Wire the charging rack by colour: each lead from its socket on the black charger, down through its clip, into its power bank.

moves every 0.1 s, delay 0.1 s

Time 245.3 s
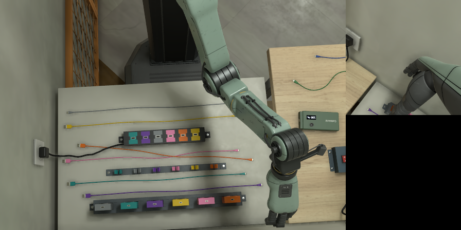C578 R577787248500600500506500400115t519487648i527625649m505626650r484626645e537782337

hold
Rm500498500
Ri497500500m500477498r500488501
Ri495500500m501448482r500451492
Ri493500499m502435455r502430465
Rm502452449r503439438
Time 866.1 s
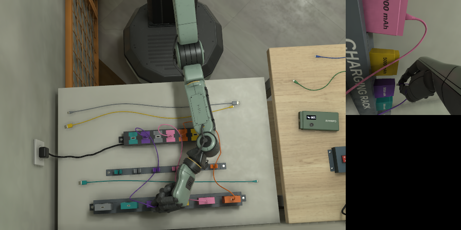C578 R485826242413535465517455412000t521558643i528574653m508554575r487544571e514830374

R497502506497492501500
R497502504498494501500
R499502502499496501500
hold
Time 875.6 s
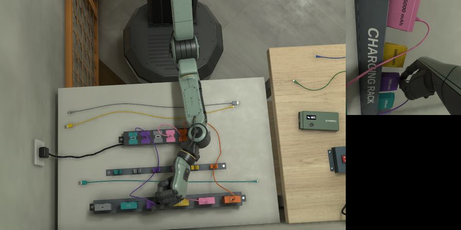C578 R484829245414528457528455415000t529567639i531583653m508554575r487545570e512836381

hold
R499501499
R499500499
R500497499
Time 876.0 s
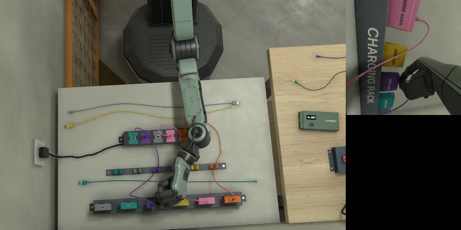C578 R484829245414528457528455415000t529567639i531583653m508554575r487545570e511836381

R500495500
R500494500
R500494500
R500495500
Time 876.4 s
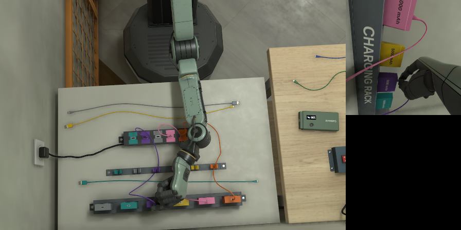C578 R484826245414528457528455415000t530567639i531583653m508554575r487545570e512836380

hold
hold
hold
R500497500
R500493501
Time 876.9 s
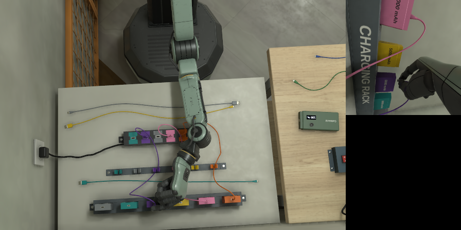C578 R484826245414528457528455415000t530567639i531583653m508554575r487545570e512836380

R499487501499500498500
R499484501497500494500
R499482502494501487500
R499483504491501481500
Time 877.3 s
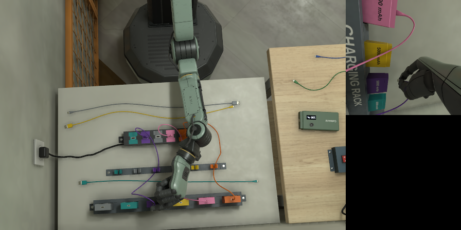C578 R484820245417535456522449417000t530567639i531583653m508554575r487545570e511835379

R498484505489500475500
R498485506488500472500
R499485506487500471500
R500485505486500470500
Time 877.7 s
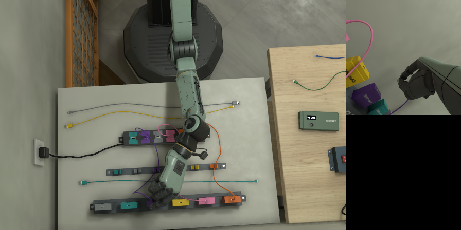C578 R484813248440559446492428431000t530567639i531583653m508554575r487545570e510835379

R499485505486499470500
R499485506487499471500
R499486506487499471500
R499486505487498471500
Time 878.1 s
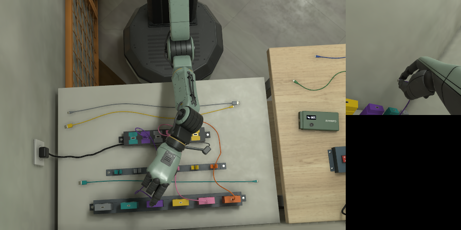C578 R485808249466566433464425444000t530567639i531583653m508554575r487545570e507836380

R499487505487498471500
R499486505486498471500
R499486505486497471500
R500487506487497471500
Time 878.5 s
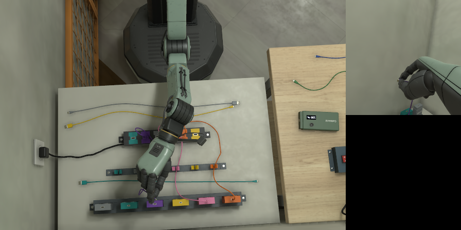C578 R486801251498558419434438457000t530567639i531583653m508554575r487545570e503838382

R501487506488497470500
R501487505488497470500
R501486505488496471500
R501486506488496471500
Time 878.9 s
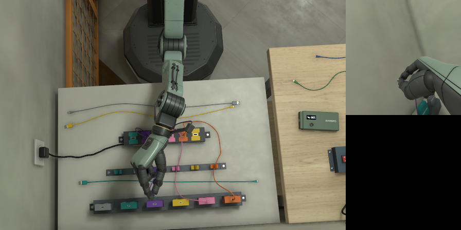C578 R488794253525536410414466462000t530567639i531583653m508554575r487545570e500840385

R502486507488496470500
R503485507489495470500
R502483508489494470500
R502481510489494470500
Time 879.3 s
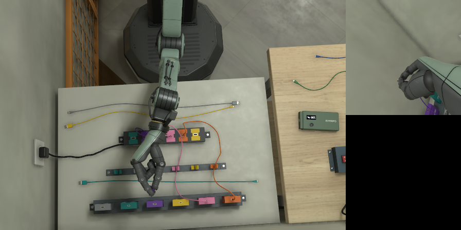C578 R490786256542504409409501458000t530567639i531583653m508554575r487545570e498842387

R501477512489493471500
R501472514489491473500
R500464517489491479500
R498459518490491485500
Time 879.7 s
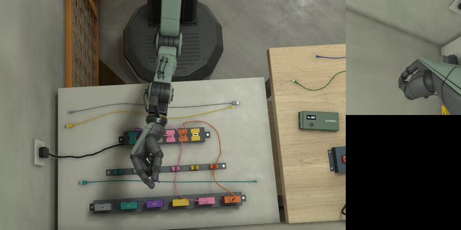C578 R490772263547471417421528445000t530567639i531583653m508554575r487545570e496843389

R497460517491492492500
R497465514493493497500
R499475510495495499500
R499485506497497499500
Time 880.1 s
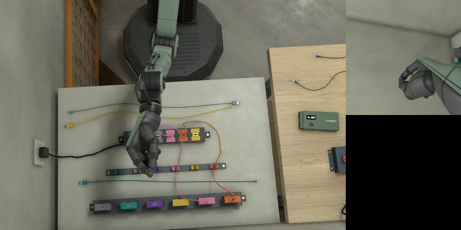C578 R490756270553458426430528434000t530567639i531583653m508554575r487545570e493841386

R500493502498499500500
hold
hold
hold
hold
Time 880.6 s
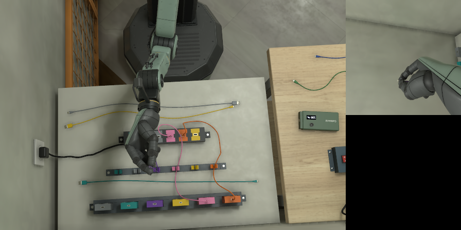C578 R490755270553457427430527434000t530567639i531583653m508554575r487545570e492840386

R497500500500500499500
R494499500500500498500
R490498500500500497500
R486498500500500496500
R483498499501500496500
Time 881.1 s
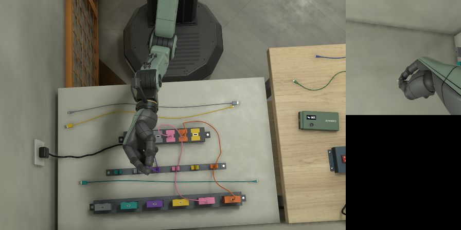C578 R486754270552455427431529434000t530567639i531583653m508554575r487545570e490840386

R482498499501500495500
R482498499500500495500
R482497499500500495500
R482497499500501495500
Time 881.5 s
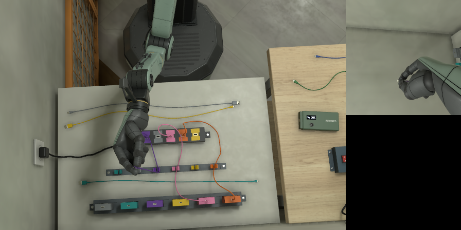C578 R478754269548452427434535434000t530567639i531583653m508554575r487545570e487839385

R482497499500501495500
R483497499500500495500
R485498499500500496500
R489498500500500497500
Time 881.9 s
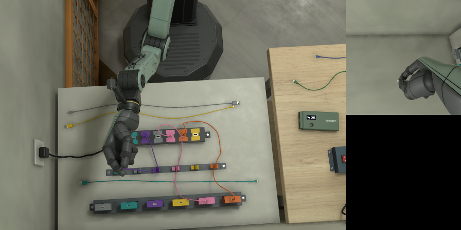C578 R470752269544449426437540434000t530567639i531583653m508554575r487545570e483837384

R493498500500500498500
hold
hold
hold
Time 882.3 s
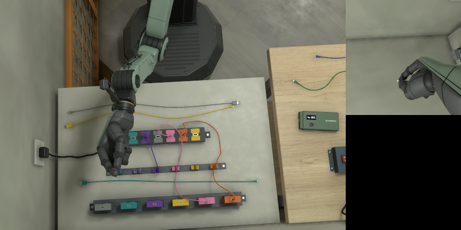C578 R468752268543447426438542434000t530567639i531583653m508554575r487545570e482837384

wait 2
R496501499501500499500
R490502496502500497500
R483504493502500495500
R477507490503500494500
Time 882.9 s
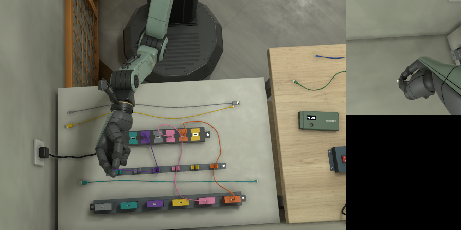C578 R465753267541447426439545435000t530567639i531583653m508554575r487545570e481836383

R474508488503499493500
R473509488503499492500
R472510489504500491500
R472512491504500491500
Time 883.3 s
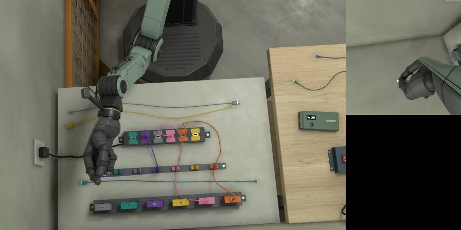C578 R453757262536446424446555436000t530567639i531583653m508554575r487545570e475833382

R473512492503500492500
R473513492502500492500
R473514492502500491500
R473515492503500491500
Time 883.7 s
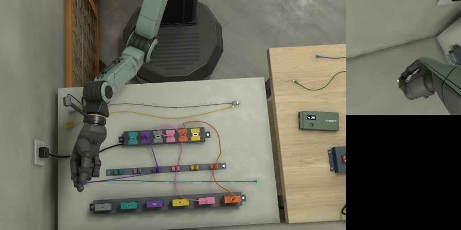C578 R440762258529445422454564438000t530567639i531583653m508554575r487545570e470831382

R475516492503500492500
R475517493503500492500
R476517493503500492500
R479516493503500493500
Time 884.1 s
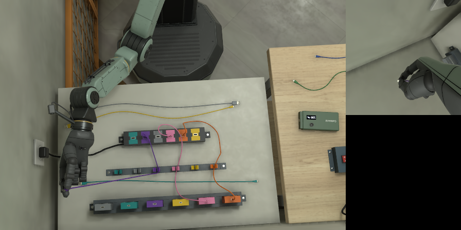C578 R428770255522445420463572441000t530567639i531583653m508554575r487545570e466828381

R484512495502500494500
R490507497501500496500
R495503499
hold
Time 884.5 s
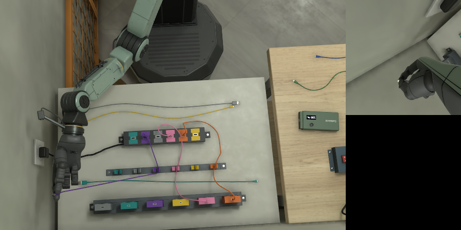C578 R422774253518445418469576442000t530567639i531583653m508554575r487545570e463827381

hold
hold
R499500501
R498500501500501499500
R496501502
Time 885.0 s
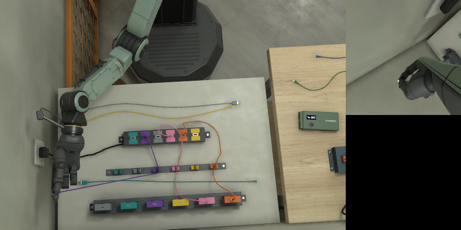C578 R421775253517445418469576443000t530567639i531583653m508554575r487545570e463827381

R494502502500501498500
R492502503
R492502503499501498500
R492503503499501498500
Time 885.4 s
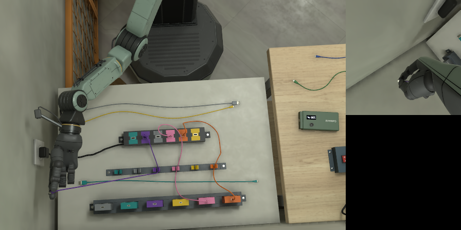C578 R418776254514444418471576443000t530567639i531583653m508554575r487545570e463827382

R493502502500501498500
R493502502500501498500
R493501502
R494501502499500499500
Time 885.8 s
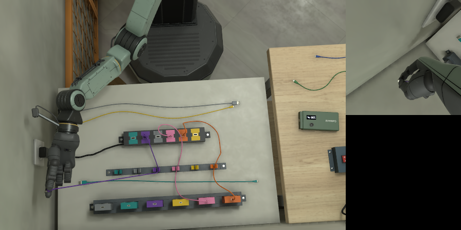C578 R415777255512444418472577443000t530567639i531583653m508554575r487545570e462827383

R496500502
hold
hold
hold
R499499500501502500500
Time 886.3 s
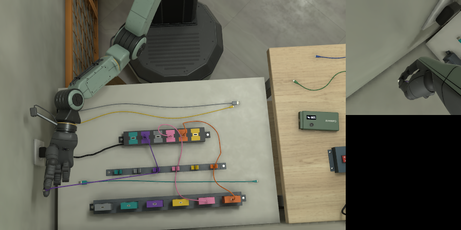C578 R414777256512443419473577442000t530567639i531583653m508554575r487545570e461827383

R499499500502503500500
R499498500504504501500
R498497500506506501500
R498496500506507501500
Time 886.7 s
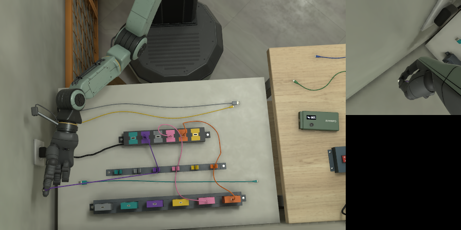C578 R414777255508447416469579447000t530567639i531583653m508554575r487545570e462827382

R498497500507507501500
R497497500507507501500
R497496500507508501500
R498496500507508501500
